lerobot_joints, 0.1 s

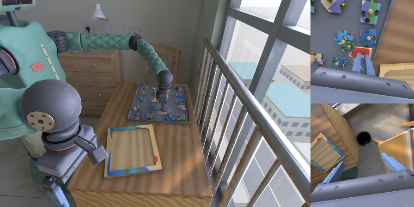R joints 107 63 -95 81 -84 101 -162, 828 -595 324, 0 0 -100, 0 -100 0, 110. L joints 89 28 -96 84 -91 83 -116, 882 73 71, 0 0 -100, 14 -99 0, 10. Torso joints 564. Base. Camera 1052 -780 702, -21 80 -56, 96 26 2
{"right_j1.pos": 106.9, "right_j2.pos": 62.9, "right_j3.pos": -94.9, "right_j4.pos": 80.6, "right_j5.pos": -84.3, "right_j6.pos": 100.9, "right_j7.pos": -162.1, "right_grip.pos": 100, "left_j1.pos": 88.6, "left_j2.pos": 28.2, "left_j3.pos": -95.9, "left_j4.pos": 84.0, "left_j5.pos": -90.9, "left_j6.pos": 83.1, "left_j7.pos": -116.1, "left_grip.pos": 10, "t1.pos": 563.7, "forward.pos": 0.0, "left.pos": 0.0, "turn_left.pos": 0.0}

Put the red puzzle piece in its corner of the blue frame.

{"right_j1.pos": 107.0, "right_j2.pos": 62.9, "right_j3.pos": -94.9, "right_j4.pos": 80.6, "right_j5.pos": -84.3, "right_j6.pos": 100.9, "right_j7.pos": -162.1, "right_grip.pos": 100, "left_j1.pos": 88.5, "left_j2.pos": 22.2, "left_j3.pos": -95.8, "left_j4.pos": 80.5, "left_j5.pos": -90.6, "left_j6.pos": 83.4, "left_j7.pos": -111.8, "left_grip.pos": 0, "t1.pos": 563.1, "forward.pos": 0.0, "left.pos": 0.0, "turn_left.pos": 0.0}
